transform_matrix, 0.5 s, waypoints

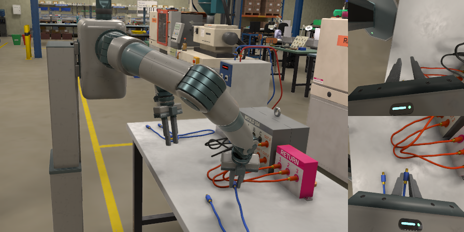R 493 -369 926, 18 48 -86, 94 -35 0, 17. L 336 -51 990, 10 -20 -97, 90 43 0, 32. Base. Camera -98 -1466 1544, 29 92 -28, 96 -29 3
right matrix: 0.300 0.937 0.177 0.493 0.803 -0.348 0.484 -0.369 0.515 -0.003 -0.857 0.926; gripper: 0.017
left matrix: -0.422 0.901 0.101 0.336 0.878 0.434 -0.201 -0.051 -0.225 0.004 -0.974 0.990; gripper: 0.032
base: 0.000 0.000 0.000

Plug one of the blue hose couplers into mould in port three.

right matrix: 0.416 0.837 0.355 0.507 0.629 -0.547 0.552 -0.325 0.657 -0.006 -0.754 1.127; gripper: 0.000
